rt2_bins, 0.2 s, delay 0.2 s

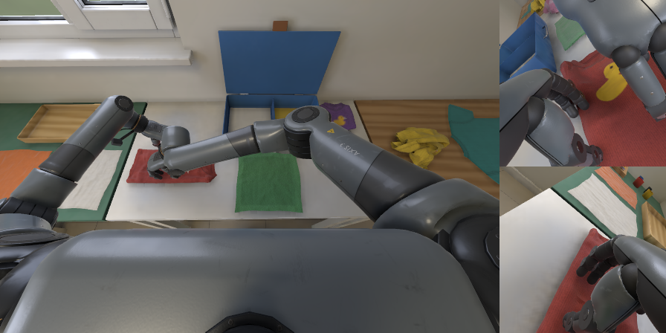R 378 311 41, 0 -1 -100, -1 100 -1, 51, tips 17 13 123, 27 81 125, 6 81 125, -16 81 121. L 494 320 41, 0 0 -100, -2 100 0, 52, tips 17 -13 124, 27 -81 125, 6 -81 124, -16 -81 121. Base. Head 0 63. Camera 114 0 626, 45 0 -89, 0 -100 0

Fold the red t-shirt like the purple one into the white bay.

0 128 128 122 128 128 128 118 128 128 128 128 128 128 128 128 128 128 128 128 128 128 122 128 128 128 117 128 128 128 128 128 128 128 128 128 128 128 128 128 128 128 128 128
